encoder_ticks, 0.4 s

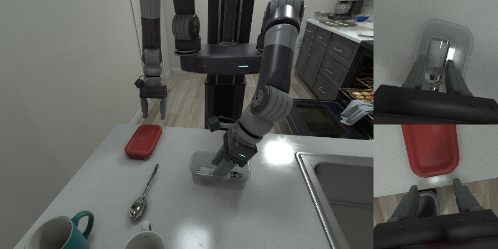R joints 20 5 59 105 -39 -10 -160, 379 -275 50, 34 0 -94, 0 -100 0, 64. L joints -10 74 -2 54 34 51 82, 619 -11 50, 5 -45 -89, -100 -6 -3, 39. Torso joints 810. Camera 978 -11 450, -80 -18 -58, -18 98 -5
2271,2102,2719,3248,1602,1931,229,64,1931,2891,2027,2662,2438,2623,2979,39,810

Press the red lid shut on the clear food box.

2271,2103,2719,3248,1602,1931,230,64,1943,2751,2045,2781,2441,2575,3036,39,810
